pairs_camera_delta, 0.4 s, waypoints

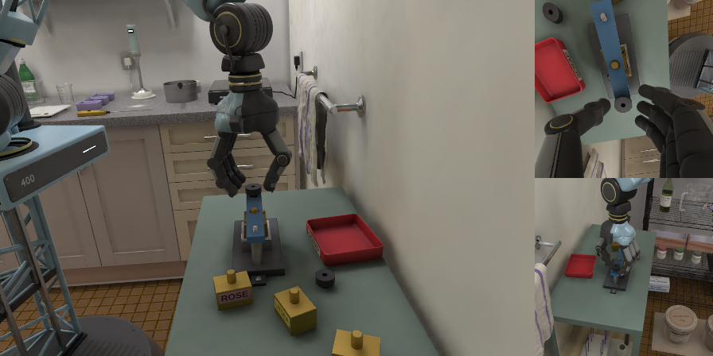R -30 4 748, 5 92 38, -98 -4 21, 44, tips 0 -35 176, 30 32 178, 0 33 178, -30 32 178. Camera 403, -5 -92 -38

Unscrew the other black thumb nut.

position x=+1 y=+6 z=+2 rotation rx=+0.2 ry=+0.5 rz=-0.1 grip=-1 thumb thumb_x=+0 thumb_y=+1 thumb_z=+0 index index_x=+0 index_y=-1 index_z=+0 middle middle_x=+0 middle_y=-2 middle_z=+0 ring ring_x=+0 ring_y=-1 ring_z=+0
